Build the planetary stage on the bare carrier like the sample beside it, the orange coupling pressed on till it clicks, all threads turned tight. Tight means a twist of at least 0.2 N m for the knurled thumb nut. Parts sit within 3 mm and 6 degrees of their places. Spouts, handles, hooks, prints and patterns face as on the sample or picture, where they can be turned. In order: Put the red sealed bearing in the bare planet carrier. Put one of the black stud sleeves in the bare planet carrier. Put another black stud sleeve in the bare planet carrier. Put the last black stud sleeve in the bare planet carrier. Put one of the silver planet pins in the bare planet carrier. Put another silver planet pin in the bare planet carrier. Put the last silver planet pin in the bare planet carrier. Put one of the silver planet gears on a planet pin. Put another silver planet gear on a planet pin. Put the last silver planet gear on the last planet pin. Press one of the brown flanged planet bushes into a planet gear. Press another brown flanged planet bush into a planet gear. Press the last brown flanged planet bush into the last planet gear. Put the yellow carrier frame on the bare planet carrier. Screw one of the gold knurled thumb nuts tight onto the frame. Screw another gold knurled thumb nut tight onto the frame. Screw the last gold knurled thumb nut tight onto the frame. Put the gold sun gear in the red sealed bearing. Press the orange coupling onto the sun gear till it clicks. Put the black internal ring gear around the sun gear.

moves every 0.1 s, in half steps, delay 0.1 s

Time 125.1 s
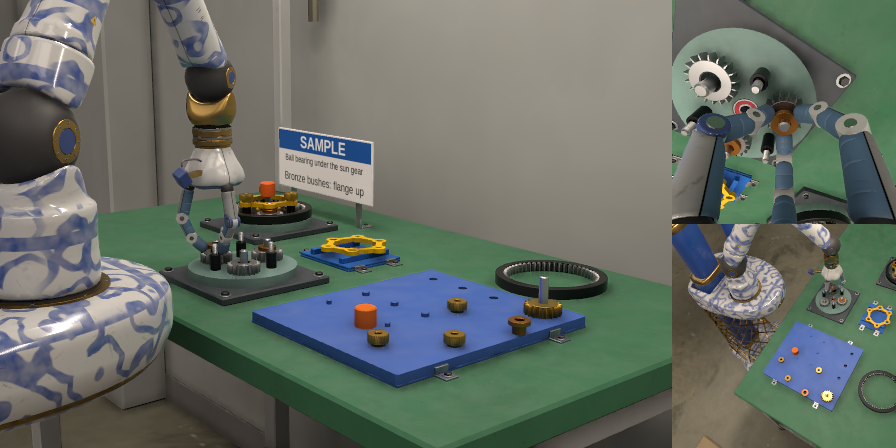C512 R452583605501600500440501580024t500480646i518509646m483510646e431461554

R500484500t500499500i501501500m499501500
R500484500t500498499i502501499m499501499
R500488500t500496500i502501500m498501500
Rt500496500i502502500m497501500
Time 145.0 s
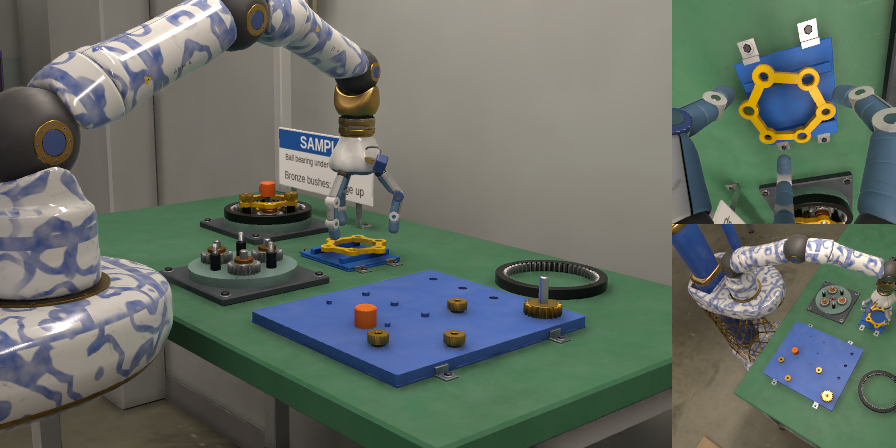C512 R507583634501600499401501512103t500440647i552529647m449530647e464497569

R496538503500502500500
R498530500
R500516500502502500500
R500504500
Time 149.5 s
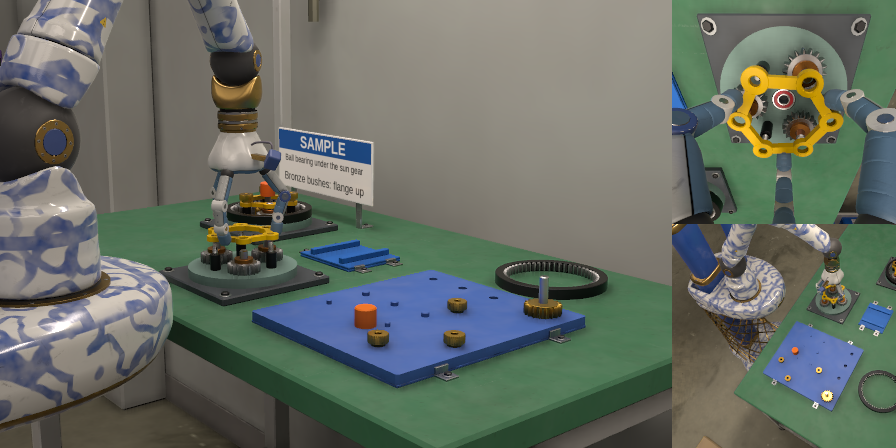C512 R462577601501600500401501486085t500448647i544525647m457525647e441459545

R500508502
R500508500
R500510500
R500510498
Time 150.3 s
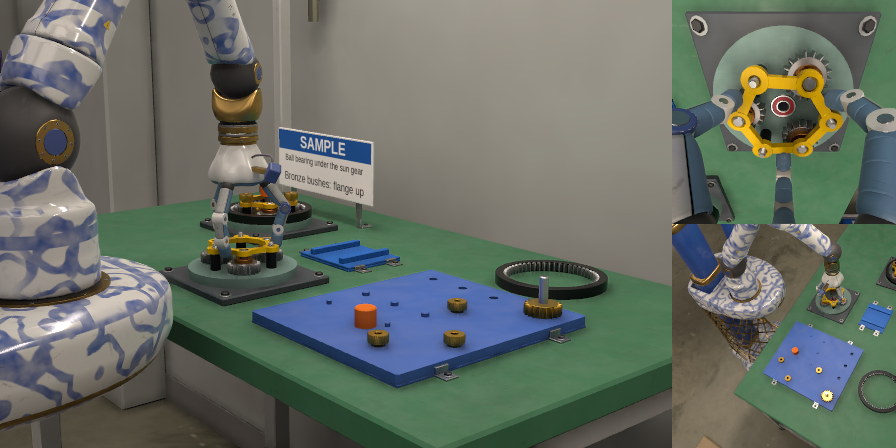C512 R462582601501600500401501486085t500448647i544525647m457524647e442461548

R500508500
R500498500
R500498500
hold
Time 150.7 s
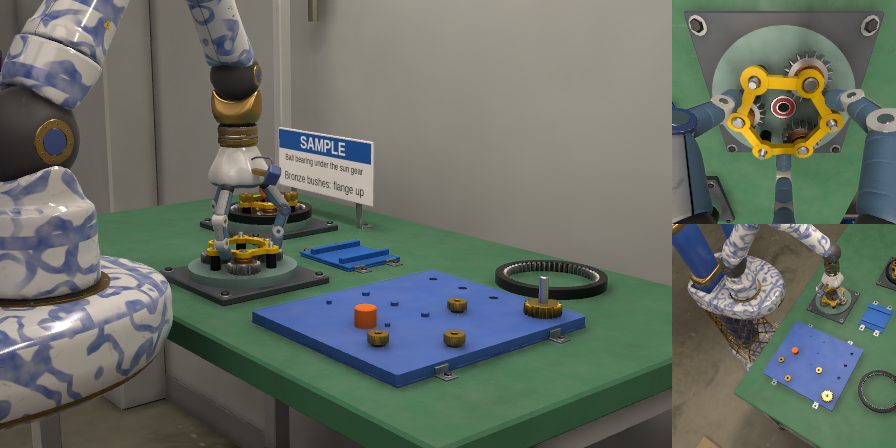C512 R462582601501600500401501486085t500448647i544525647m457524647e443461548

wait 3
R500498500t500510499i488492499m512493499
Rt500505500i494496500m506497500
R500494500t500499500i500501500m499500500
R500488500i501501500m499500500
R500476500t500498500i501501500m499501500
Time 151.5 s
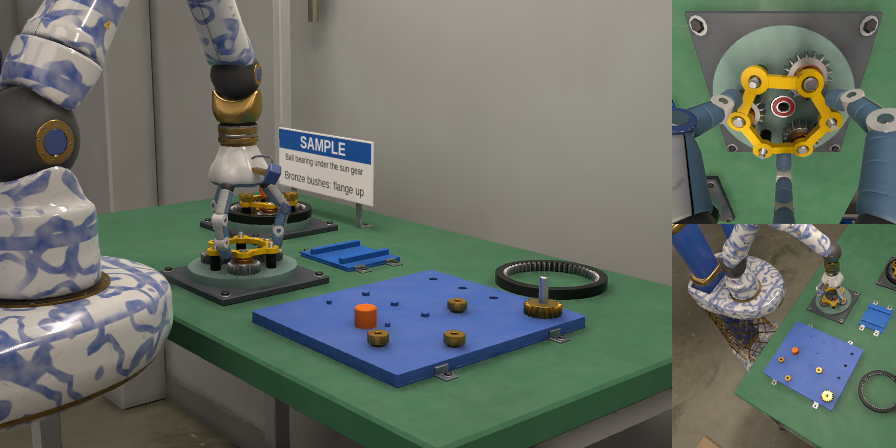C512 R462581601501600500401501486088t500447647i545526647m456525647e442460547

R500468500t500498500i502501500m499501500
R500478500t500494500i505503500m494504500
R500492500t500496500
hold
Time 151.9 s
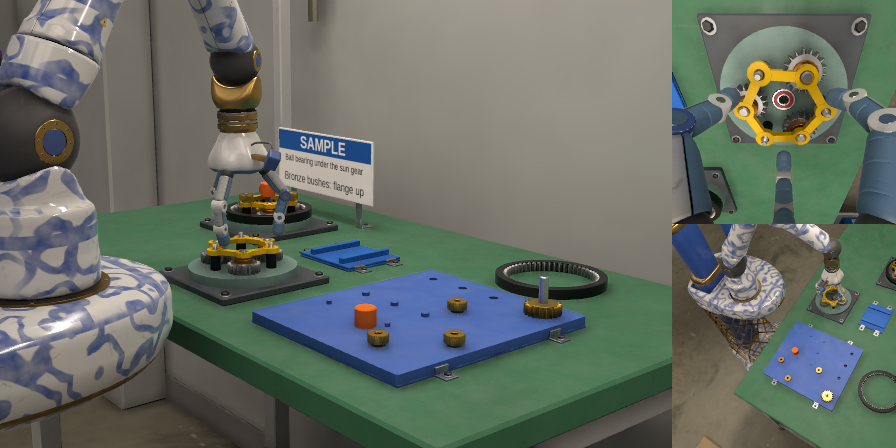C512 R462576601501600500401501486093t500444647i547527647m454526647e441459545

hold
R515480490t500505500i498499500m502499500
R535462476t500510500i493496500m507496500
R560460457500506500500t500513500i490494500m510494500
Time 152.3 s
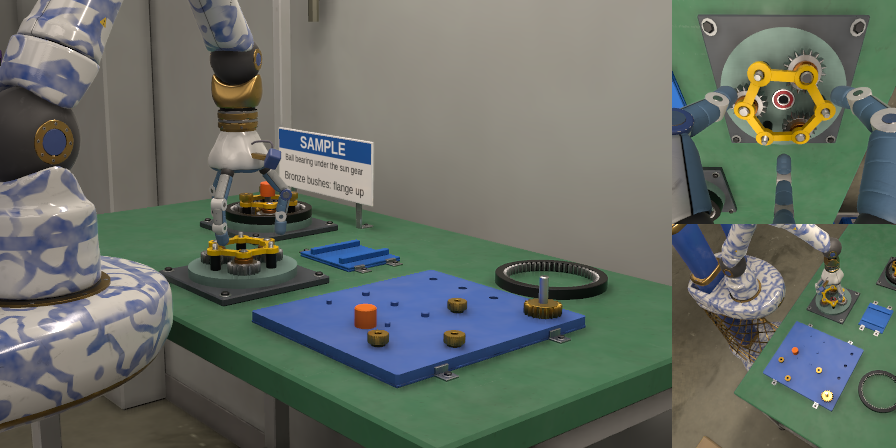C512 R463575601501600500401501486099t500443647i550529647m450529647e441458544

R580470444500510500500t500508500i490494500m510494500
R592480439500514500500t500507500i490494500m510494500
R597488436500514500500t500510500i490494500m510494500
R597494436500514500500t500512500i489494500m511494500
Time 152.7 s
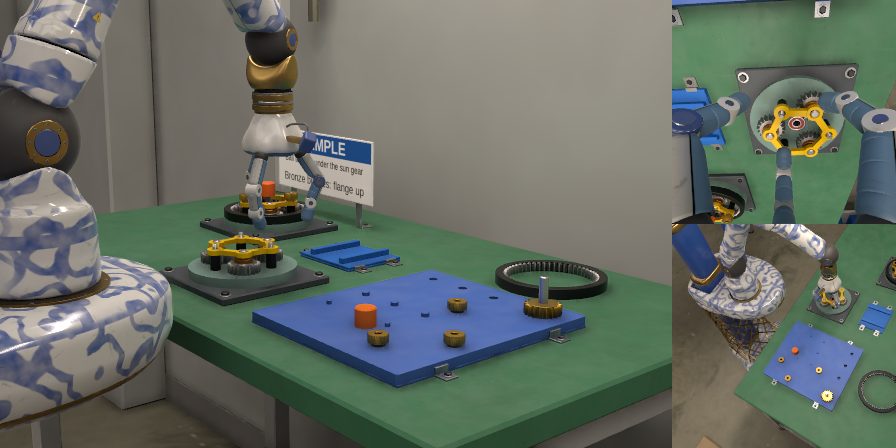C512 R479568590501600500400501492073t500456647i538522647m462522647e443456536

R595498435500514500500t500512500i489494500m511494500
R595502435500514500500t500502499i497498499m503498499
R595506435500514498500t500506499i492496498m508496498
R595510435500514498500t500505500i496498500m504498500
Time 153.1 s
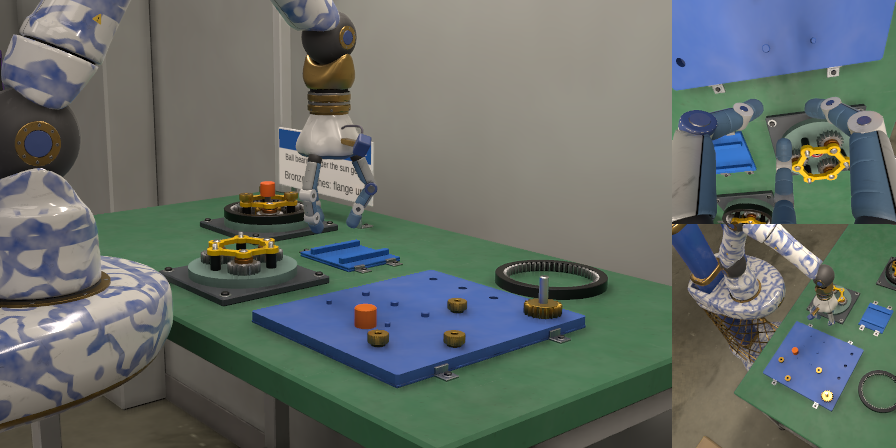C512 R498568577500600500400500502047t500468647i527516647m473516647e450457531

R595512435500514498500t500503499i496498499m504498499
R595516435500514500500t500500501i500500501m500500501
R595522435498514500500t500502500i498499500m502499500
R592530439498514498500t500507499i493496498m507496498
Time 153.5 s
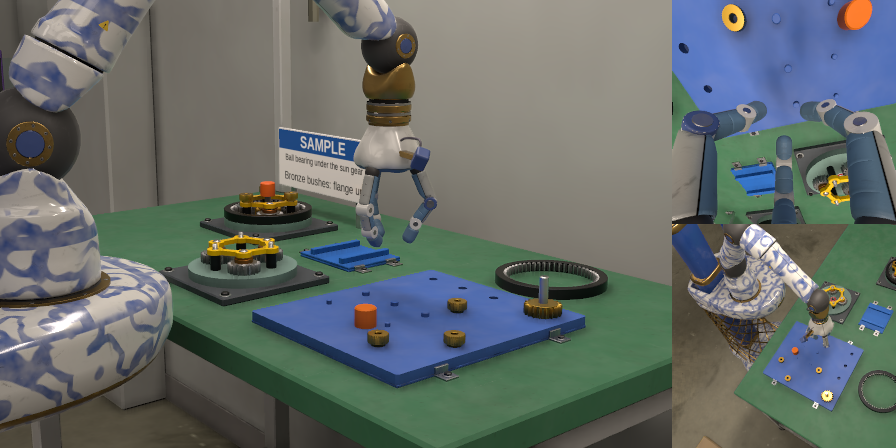C512 R518570563500600500401500512038t500472646i523514646m477513646e460462528

R586536442500514498500t500501500i499499500m501499500e553542493
R564544454500514498500i502501501m498501501
R542546471500512498500
R520530488500508498500
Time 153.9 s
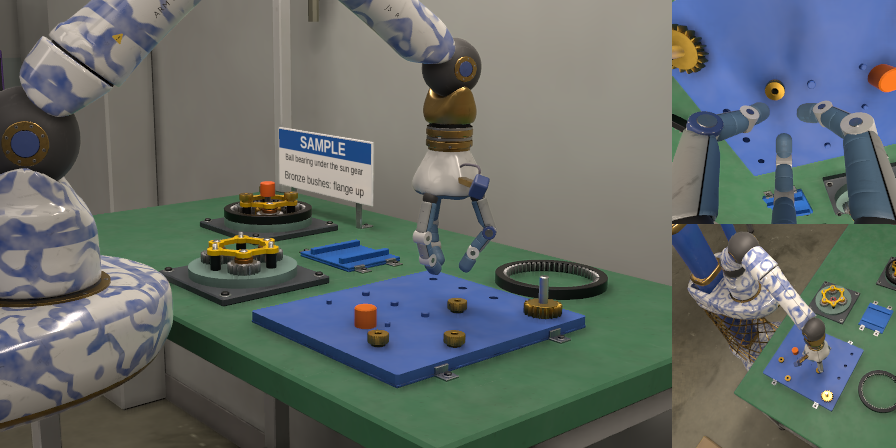C512 R536579550500600500403500523035t500474646i522513646m478513646e473473526

hold
hold
hold
R498518500
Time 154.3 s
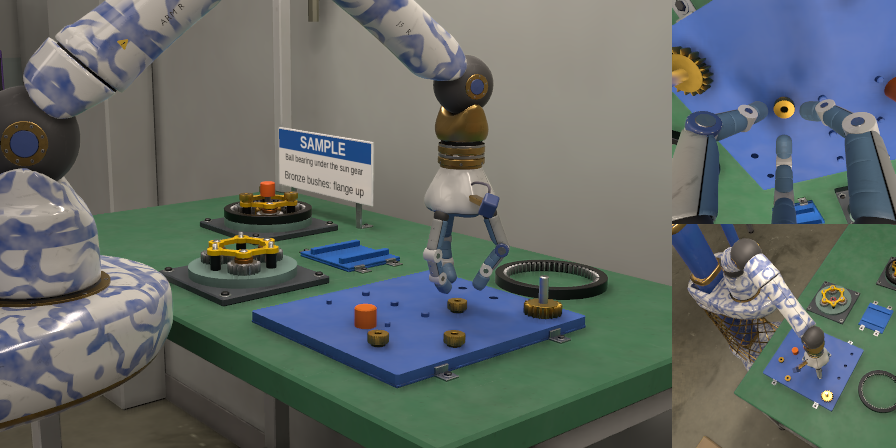C512 R538582550501600500403501526037t500473646i523513647m477513647e474474526

R498534500
R498538500
R500528500
R500516500
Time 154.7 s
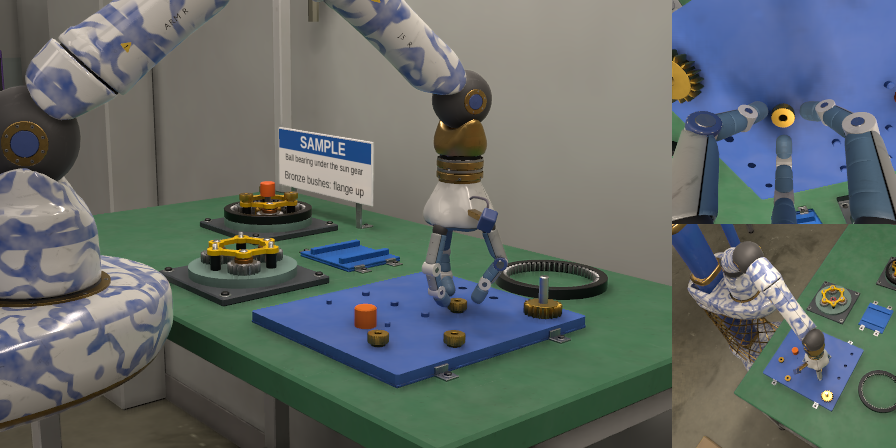C512 R538587550501600500403501526037t500473646i523513647m477513647e476476526

hold
hold
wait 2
Rt500502500i498498500m503498500
Rt500505500i496497500m504497500
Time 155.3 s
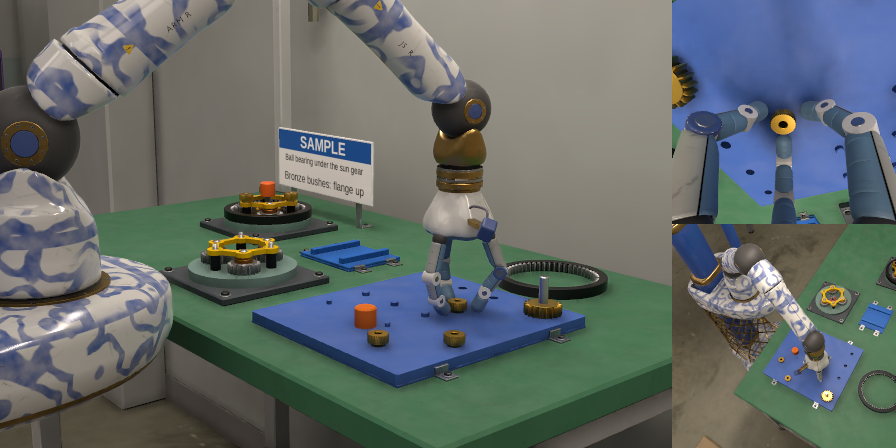C512 R538589550501600500403501526037t500473646i523513647m477513647e477477527

Ri495497500m505497500
Rt500505500i495498500m505497500
Rt500505500i495498500m505498500
Rt500505500i495497500m505497500
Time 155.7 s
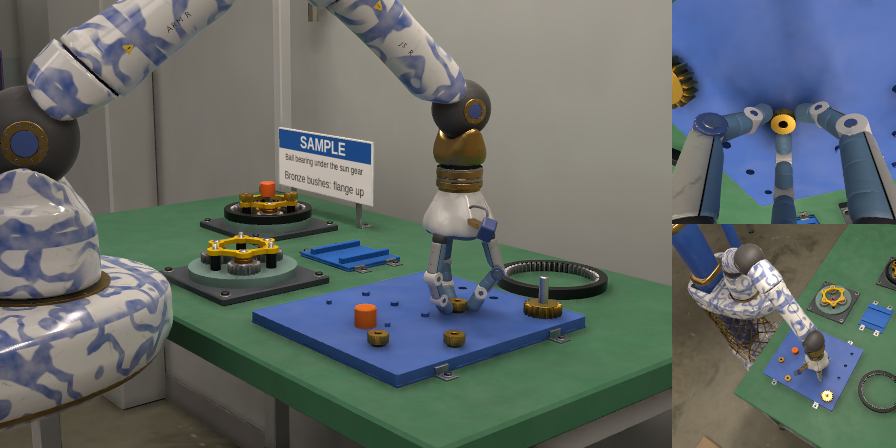C512 R538589550501600500403501526024t500480647i517510647m483510647e477477527

Rt500501500i498499499m502499499
Rt500505498i492495496m508495496
Rt500510495i486492492m514492492
Rt500513493i483490490m517490490
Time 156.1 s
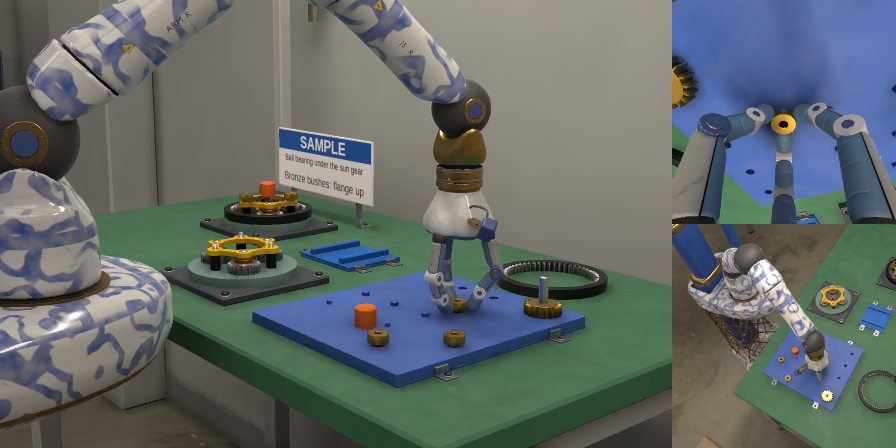C512 R538589550501600500403501526022t500480647i516509647m484509647e477477527

R500496500i484491491
R496478503t500512494m515490491
R489460509500498500500
R469450522500492500500
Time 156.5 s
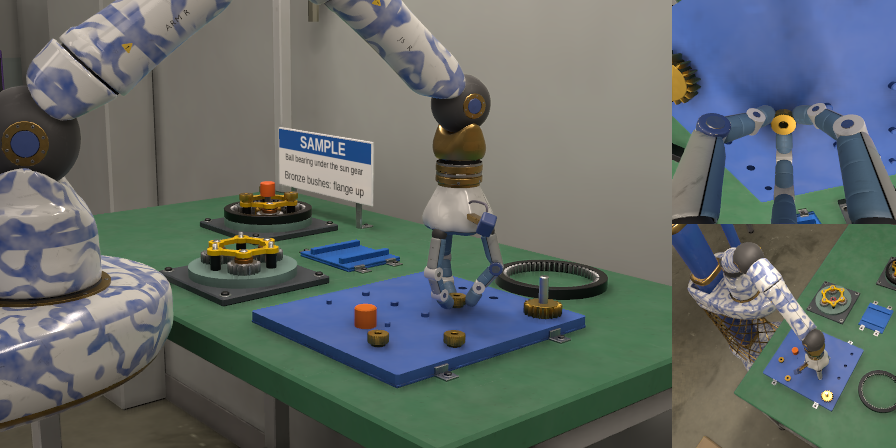C512 R537586550501600500403501526020t500481646i515509646m485509646e476476526

R449448538500486500500
R427452553500482500500
R416460562498482500500
R409472565498482502500
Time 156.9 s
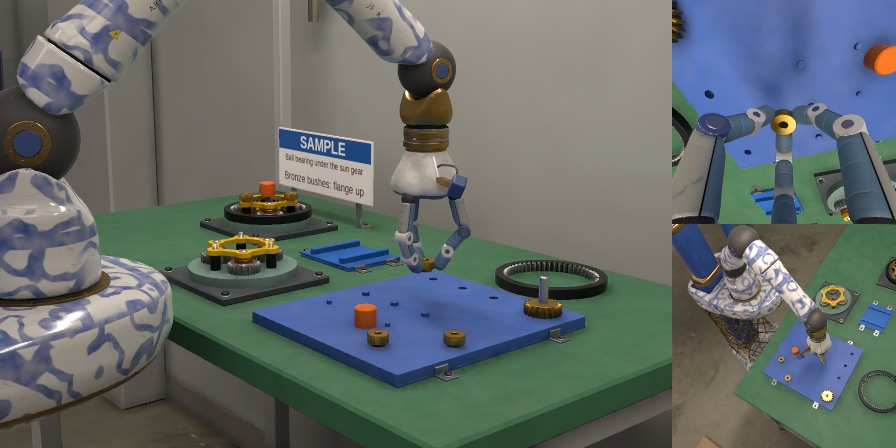C512 R526576559502600500401502516020t500481646i515509646m485509646e467468527

R407478569500482502500
R407484567500482502500
R405486569500482502500
R407492569500482502500
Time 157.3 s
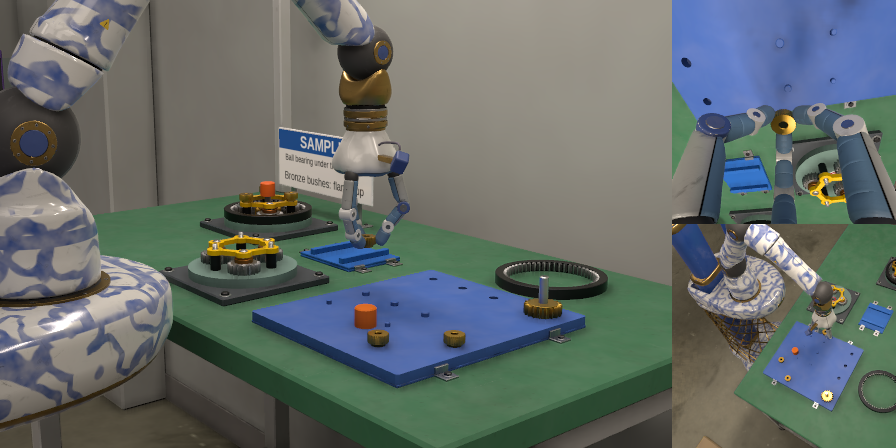C512 R506572573502600499400502503020t500481646i515509646m485509646e457461531

R407496569500482502500e458488527
R407498569500482500500
R407502567500482500500
R421506554500482502500
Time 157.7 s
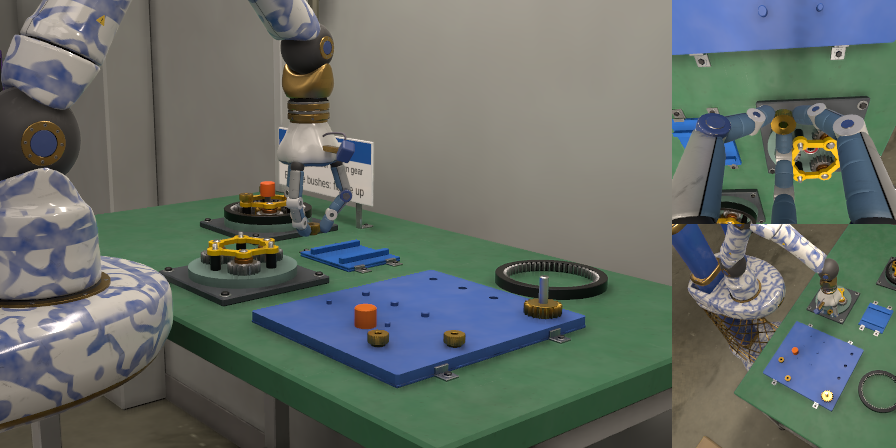C512 R487571587502600499401502490020t500481646i515509646m485509646e448458537

R440508545500482502500
R458512533502482502500
R471514521502484500500
R485510510500490500500
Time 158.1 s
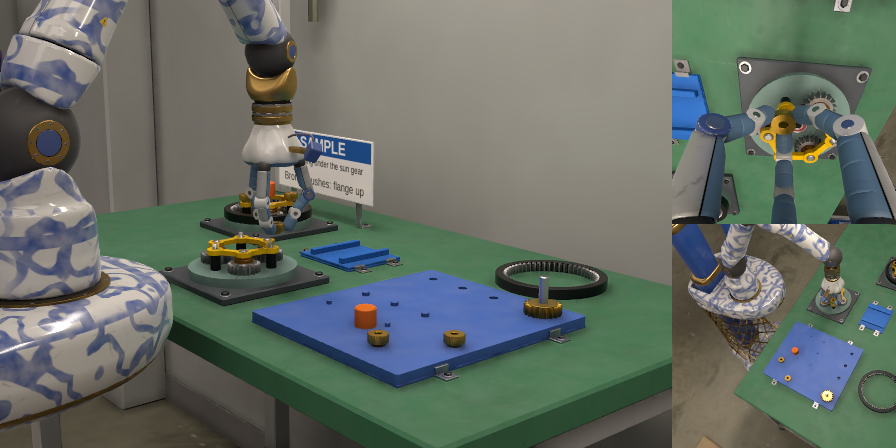C512 R475574596501600500403501477020t500481646i515509646m485509646e445458541

R494504503500496500500
hold
hold
R502500498500498502500
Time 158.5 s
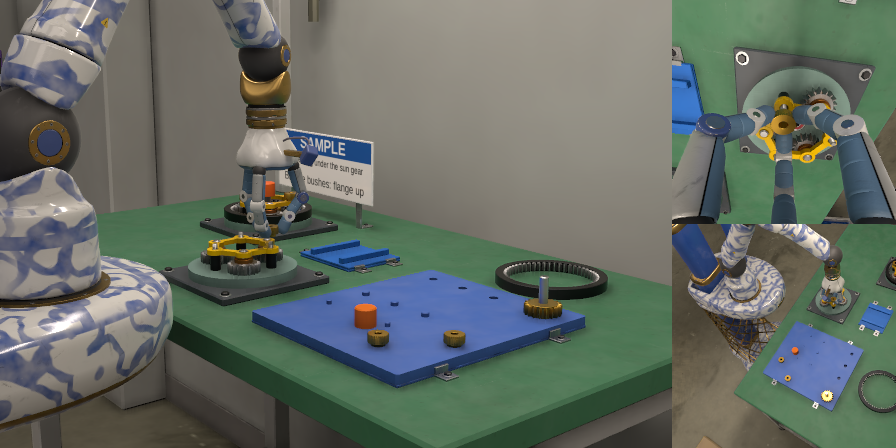C512 R473575597501600500403501474020t500481646i515509646m485509646e445459542

R502504498500486502500
R502506498502474502500
R500508498502468500500
R500508498500466500500
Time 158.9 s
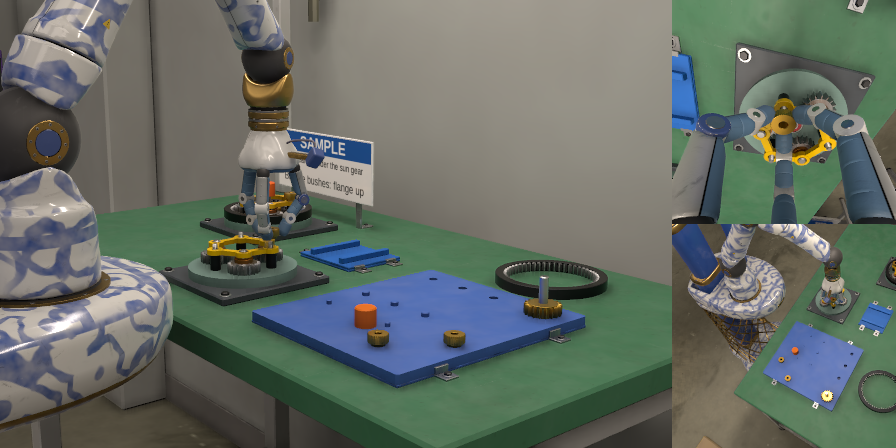C512 R474576597500600500407500462020t500481646i515509646m485509646e446459542

R500508500500466500500
R500506502500466500500i485490491
R500506500500466500500
R500506500500470500500
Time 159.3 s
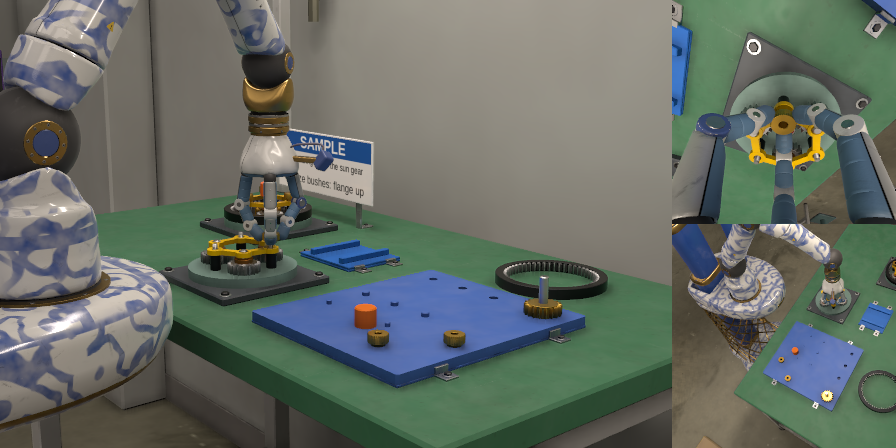C512 R474577597500600500420500441020t500481646i515509646m485509646e448460541

R500506498502482500500
R500498500500506500500
R500498500
hold
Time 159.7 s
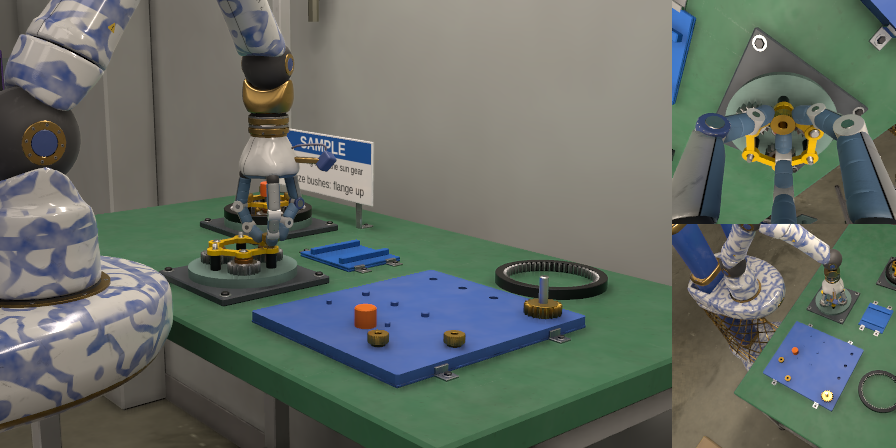C512 R474578596500600500423500436020t500481646i515509646m485509646e449460541

hold
hold
hold
R500500500500520500500t500514493i484490490m516489490
R500500500500544500500t500515493i482489490m517488489
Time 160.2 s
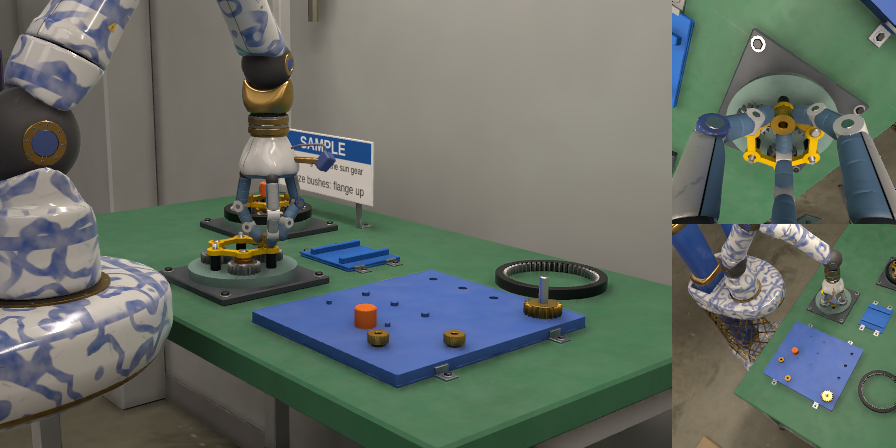C512 R474578596500600500420500440020t500481646i516508646m485509646e449460541

R500500500500576500500i482489489m518487489
R500500500500602500500
R500500500498614500500t500515493
R500500500498616500500
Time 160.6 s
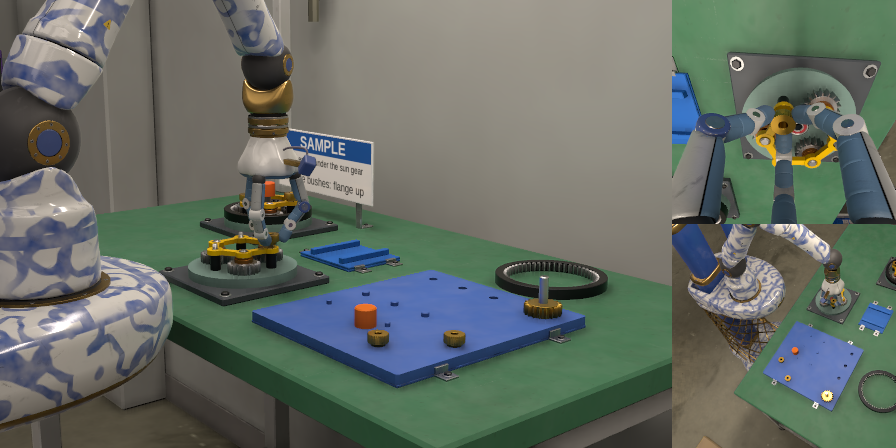C512 R474578597500600500400500491020t500481646i516508646m485509646e446460543

R502500498500616500500
R500500498500616500500
R500500498500616500500
R500500498500616500500
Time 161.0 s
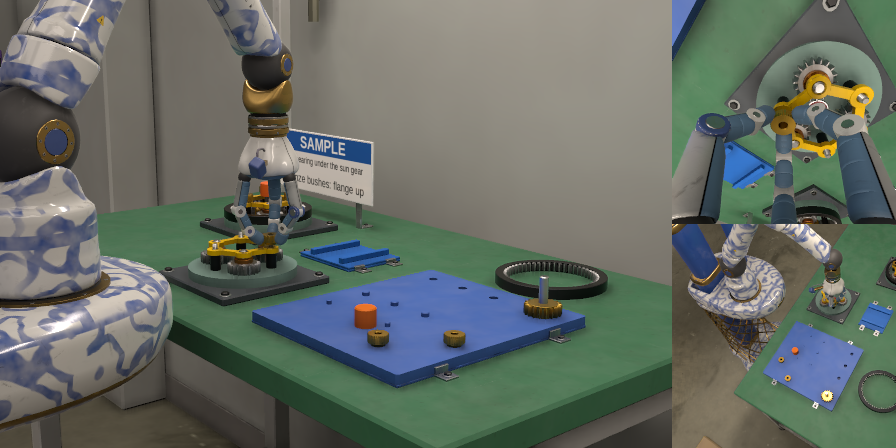C512 R474578597500600500426500567020t500481646i515509646m485509646e442460546

R500500498500616500500e473502521
R500500498500616502500
R500500498500616502500
R500500498498616500500
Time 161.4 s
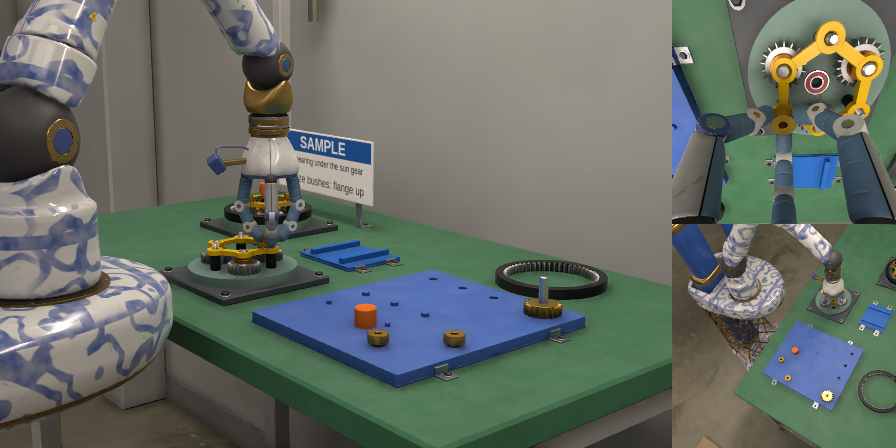C512 R474578597500600500500500600020t500481646i515509646m485509646e437460550

R500500498498616500500
R498502498500616500500
R498502498500618500500
R498500498500618500500
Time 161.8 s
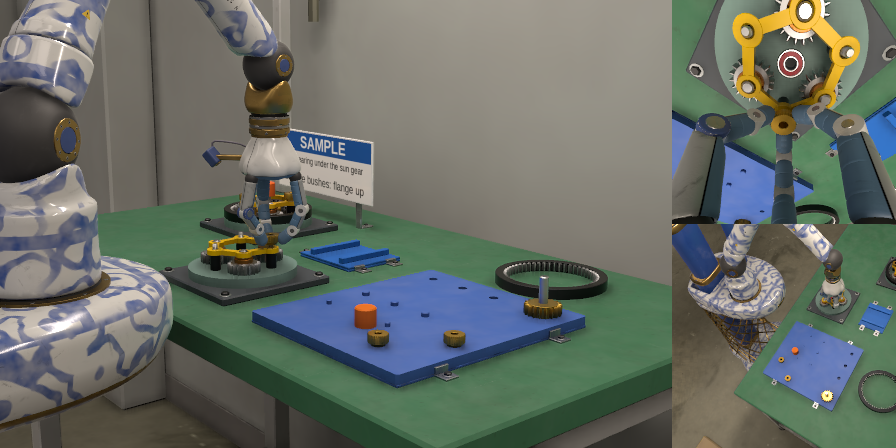C512 R474578597500600500574500567020t500481646i516509646m485509646e432460553

R498500498500616500500
R498502500500616500500e471510523
R500502500500616500500
R500500500500616500500i481490489m517486488
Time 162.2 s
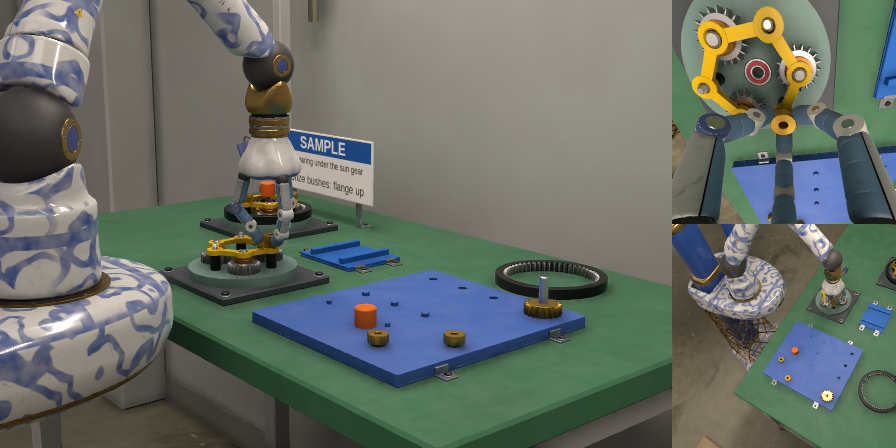C512 R474578597500600500599500489020t500481646i516508646m485509646e427462557

R500502500500616500500
R500502500500616500500
R500500500500616500500
R500502500500616500500e466520528
